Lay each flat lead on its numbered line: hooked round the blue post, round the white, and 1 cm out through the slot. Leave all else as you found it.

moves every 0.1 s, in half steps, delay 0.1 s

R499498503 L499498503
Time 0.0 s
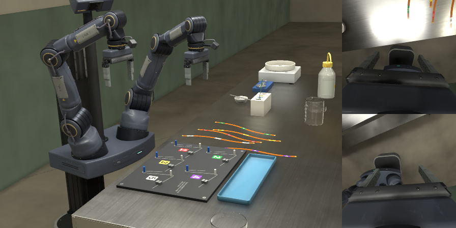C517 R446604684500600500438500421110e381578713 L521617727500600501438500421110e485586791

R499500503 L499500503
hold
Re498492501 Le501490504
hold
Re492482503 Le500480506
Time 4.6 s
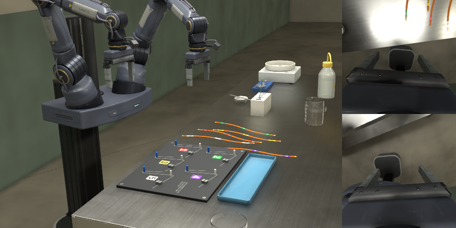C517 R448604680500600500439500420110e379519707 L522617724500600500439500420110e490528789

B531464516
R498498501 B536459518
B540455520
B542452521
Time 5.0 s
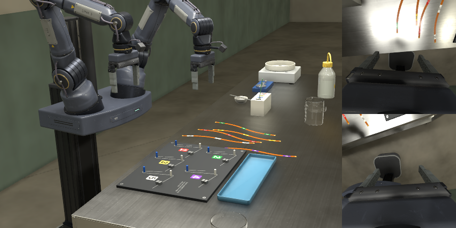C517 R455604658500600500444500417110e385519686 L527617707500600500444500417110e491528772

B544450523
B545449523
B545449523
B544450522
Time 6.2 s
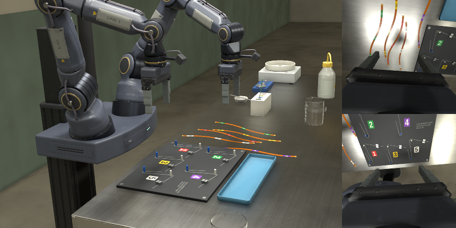C517 R486604596500600500459500409110e412519610 L548617656500600501459501409110e502528714

hold
hold
hold
hold
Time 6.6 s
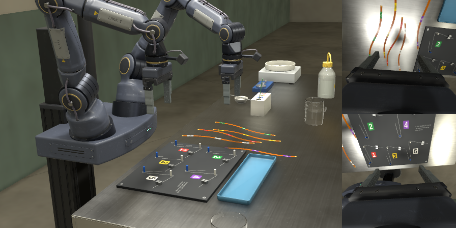C517 R486604595500600500459500409110e413519607 L548617655500600501459500409110e502528711

hold
hold
hold
R503508520 L508506505500502500500
R510520539500500500493 L515514507500504500492
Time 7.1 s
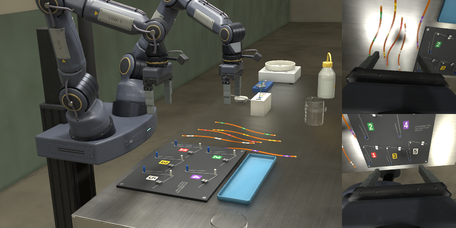C517 R486604595500600500459500409110e413519607 L548617655500600501459500409110e503528711

R519530559 L517520506500504500500
R529534574500498500474 L515522501500504500472
R530532576 L511522494500506500500
R529526573500498500460 L507520489499506498472
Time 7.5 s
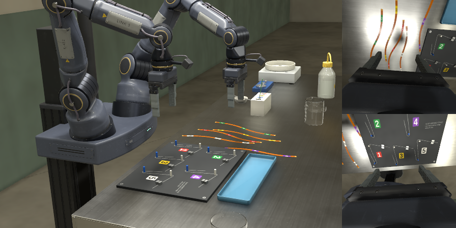C517 R491610606500600500459500409108e419519606 L552621656499600501456500410089e506531710

R524522566500500500472 L504516488
R523522564499500498467 L503514486500502500472
R524520559 L503512486498504501500
R523520562502498499476 L503514486498504501473
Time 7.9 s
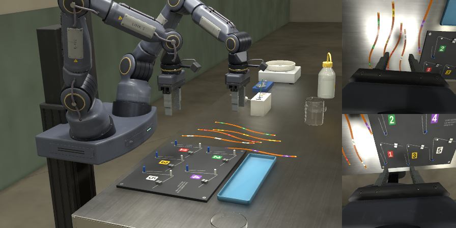C517 R497616621500600499460499408052e429520607 L554625653500600501454501411048e508533707

R524522566 L506516487500504500500
R525528574500500500491 L510518486500504500489
R527532586 L516522486499504498500
R527536597 L522526485499506498500
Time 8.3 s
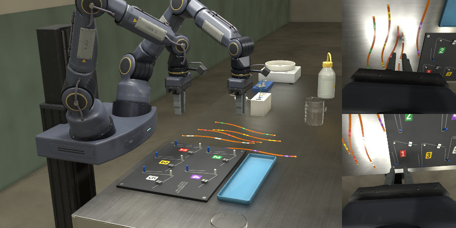C517 R502621636499600500460500408024e441521611 L555629649499600500451500413016e510536704

R529540602502498499500 L524528485500508500500
R533542603 L520528486500506500500
R540544603499498498500 L515530488500506500500
R546544598499498498500 L511530494499506498500
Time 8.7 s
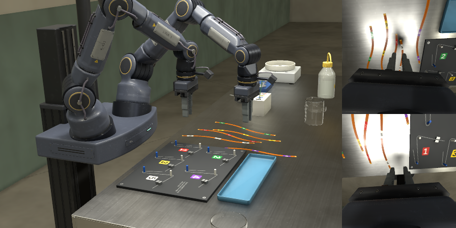C517 R509630657499600500461500408024e457526621 L561635646500600501447500415016e515542699

R548548591 L507532502499508498500
R545548577 L505534509500506500500
R539544560 L504530511500506500500
R528534541 L504524511
